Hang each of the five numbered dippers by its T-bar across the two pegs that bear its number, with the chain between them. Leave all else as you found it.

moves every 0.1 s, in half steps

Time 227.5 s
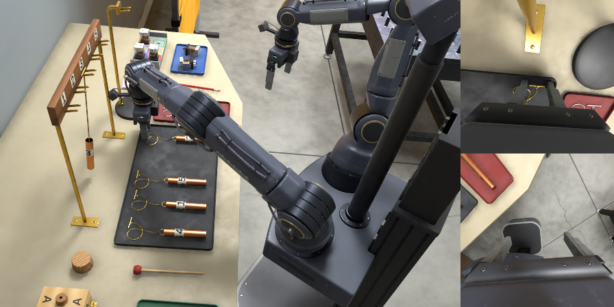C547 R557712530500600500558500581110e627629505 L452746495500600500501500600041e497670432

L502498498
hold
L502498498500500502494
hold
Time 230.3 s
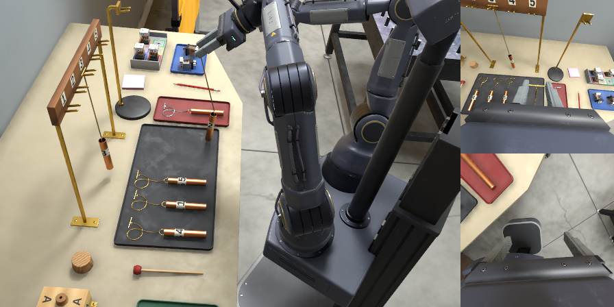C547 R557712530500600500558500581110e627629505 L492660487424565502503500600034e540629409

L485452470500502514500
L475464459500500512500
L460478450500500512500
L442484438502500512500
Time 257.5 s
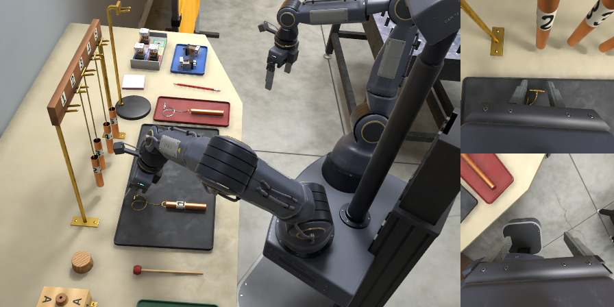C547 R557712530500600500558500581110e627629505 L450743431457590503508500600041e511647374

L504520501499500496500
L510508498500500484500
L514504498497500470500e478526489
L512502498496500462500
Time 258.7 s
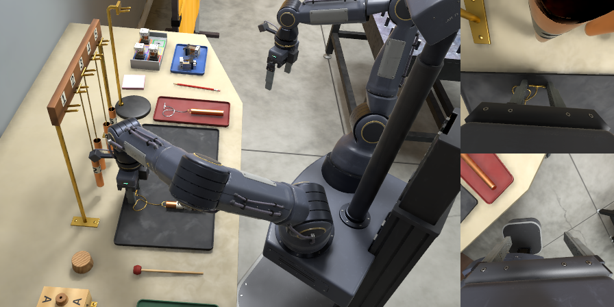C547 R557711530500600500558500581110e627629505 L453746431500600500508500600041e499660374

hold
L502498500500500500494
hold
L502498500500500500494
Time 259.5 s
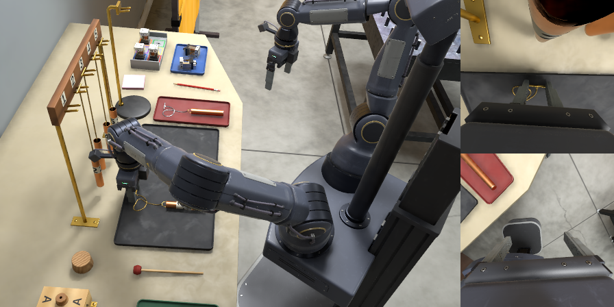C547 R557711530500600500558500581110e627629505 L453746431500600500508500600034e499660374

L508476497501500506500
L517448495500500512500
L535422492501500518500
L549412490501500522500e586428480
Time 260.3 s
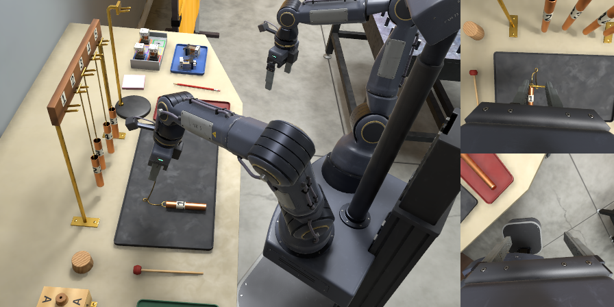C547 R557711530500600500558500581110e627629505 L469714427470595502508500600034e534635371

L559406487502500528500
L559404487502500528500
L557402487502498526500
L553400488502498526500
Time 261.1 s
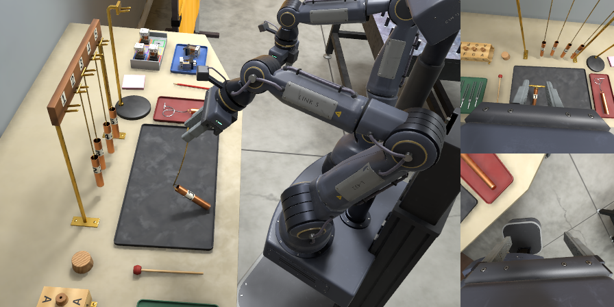C547 R557711530500600500558500581110e627629505 L490672423435575504506500600034e595633382

L513426494500500526500
L504432497500500526500
L495440497501498520500
L487446496502498516500
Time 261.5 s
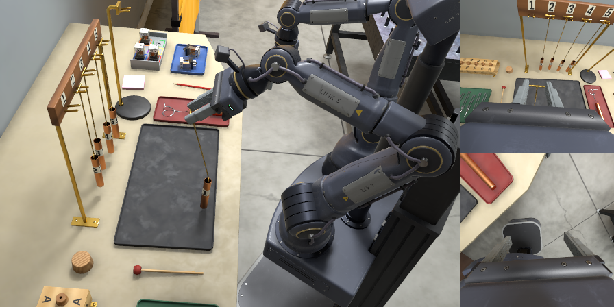C547 R557711530500600500558500581110e627629505 L490659422423564504506500600034e602636382

L469458495502500514500
L448472494500500514500
L424480494500498514500
L406486492500498514500
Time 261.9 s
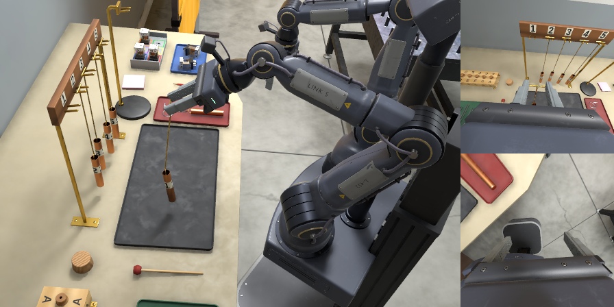C547 R557711530500600500558500581110e627629505 L477653421417556504505500600034e597633384

L393492490500500514500
L389496491502500514500
L395498490502500516500
L405498489500500516500
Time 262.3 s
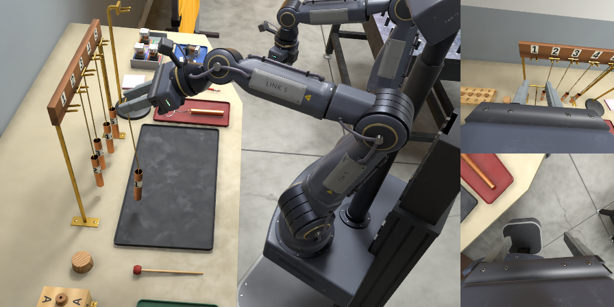C547 R557712530500600500558500581110e627629505 L454652419412547504504500600034e580627387

L425498489500500514500
L442498491502500514500
L450498492502500514500
L457498495500500514500
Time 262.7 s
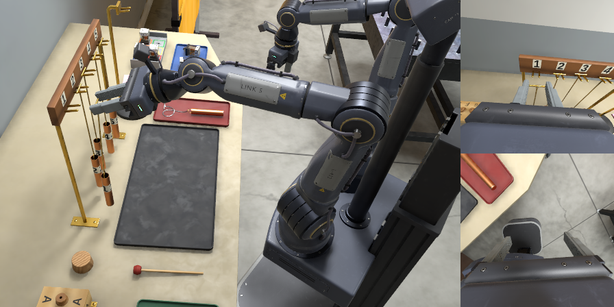C547 R557712530500600500558500581110e627629505 L441652417408539504504500600034e570626389

L455498495
L453498497
L457500497
L467504499
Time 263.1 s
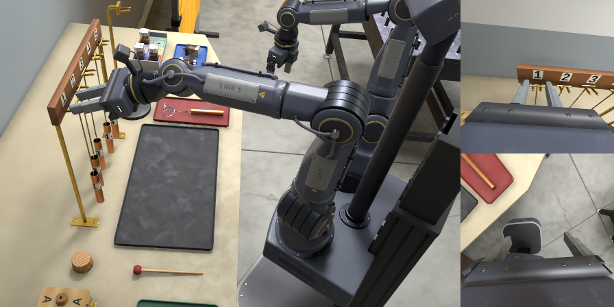C547 R557712530500600500558500581110e627629505 L432653417407537504504500600034e560625389

L480506499e479500505
L490508500e489500510
L498506500e497500505
hold
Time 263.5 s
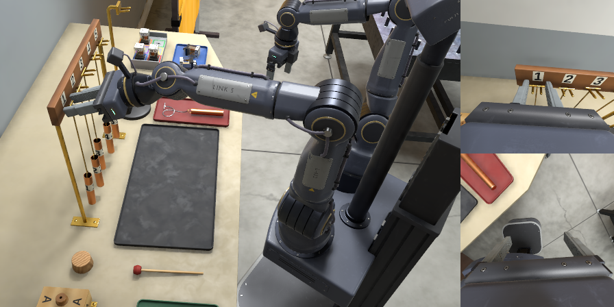C547 R557712530500600500558500581110e627629505 L429655417407536504504500600034e557626390

hold
hold
L502498500500500500510
L502498500500500502507
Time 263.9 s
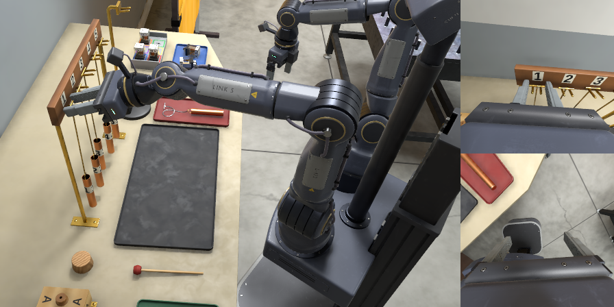C547 R557711530500600500558500581110e627629505 L429655417407536504504500600034e557626390

hold
L504498497500500500500
hold
hold
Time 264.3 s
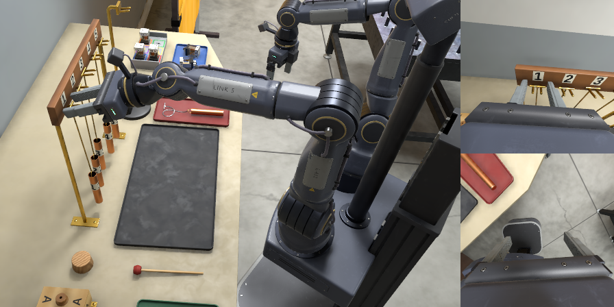C547 R557711530500600500558500581110e627629505 L429654417407536504504500600041e557625390

hold
hold
hold
L524498498
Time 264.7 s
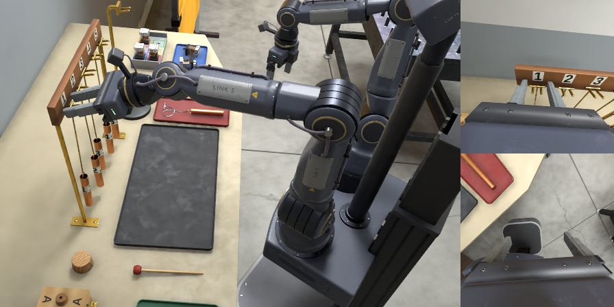C547 R557712530500600500558500581110e627629505 L429654417407536504504500600041e557626390

L550498498
L583498497
L600498494500500500540
L610498493500500500540
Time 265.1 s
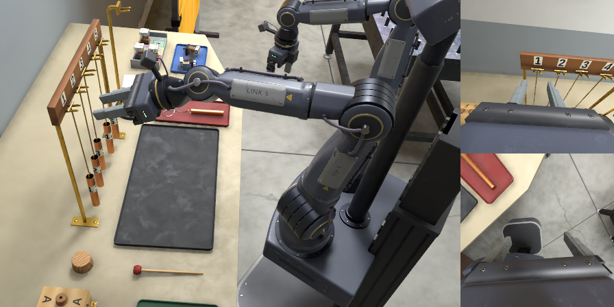C547 R557711530500600500558500581110e627629505 L447654417407536504505500600041e573626392

L608500493500498500540
L586500495500498500540
L560500495500500498540
L532502495500500498540
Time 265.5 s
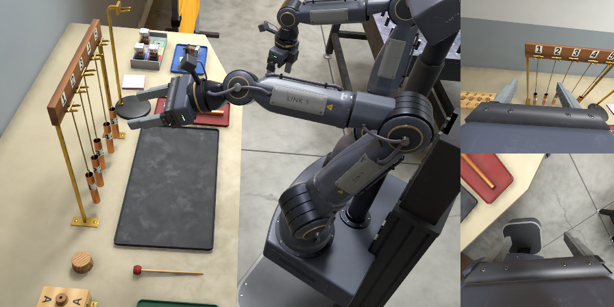C547 R557711530500600500558500581110e627629505 L463654416407536504505500600081e592630390

hold
hold
L500498500
hold
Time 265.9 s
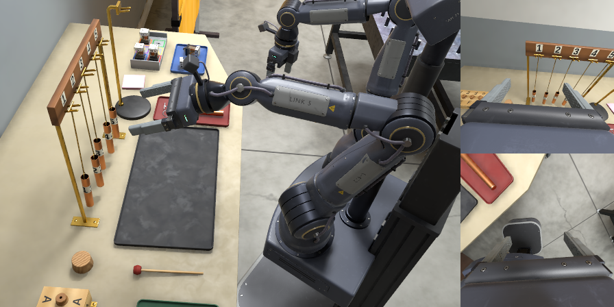C547 R557712530500600500558500581110e627629505 L464655416407536504504500600109e593631390

hold
hold
hold
hold
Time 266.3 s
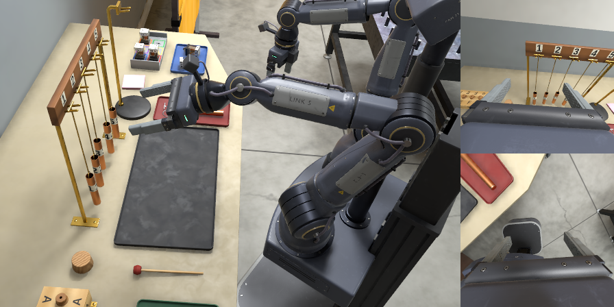C547 R557711530500600500558500581110e627629505 L464655416407536504504500600109e593631390

hold
hold
hold
hold
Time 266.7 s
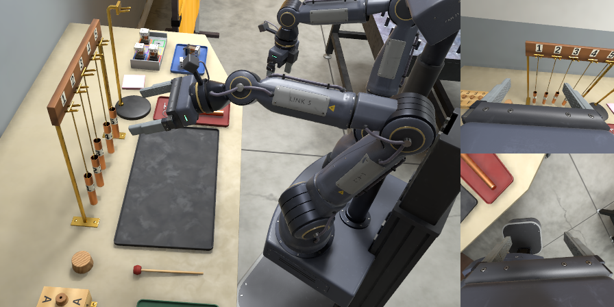C547 R557711530500600500558500581110e627629505 L464654416407536504504500600109e593631390

hold
hold
hold
hold
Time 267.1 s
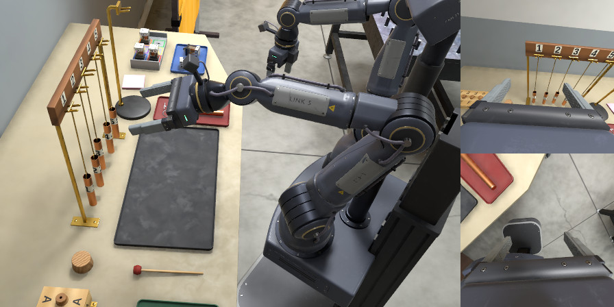C547 R557711530500600500558500581110e627629505 L464654416407536504504500600109e593631390

hold
hold
hold
hold
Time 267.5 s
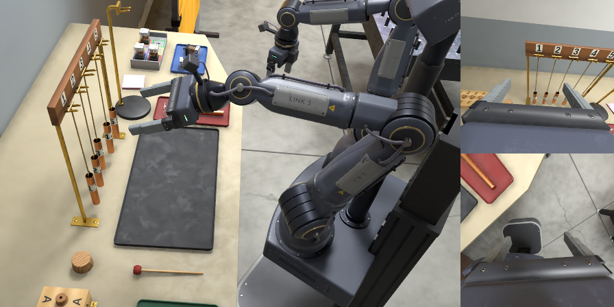C547 R557711530500600500558500581110e627629505 L464654416407536504504500600109e593631390

hold
hold
hold
hold
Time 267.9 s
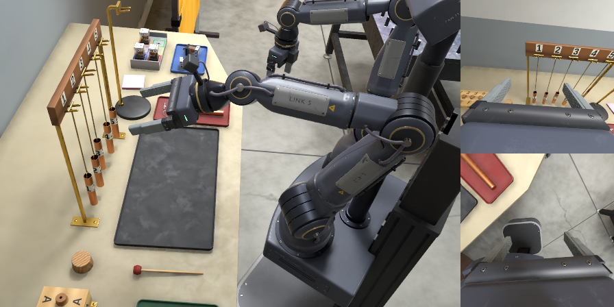C547 R557711530500600500558500581110e627629505 L464654416407536504504500600109e593631390

done
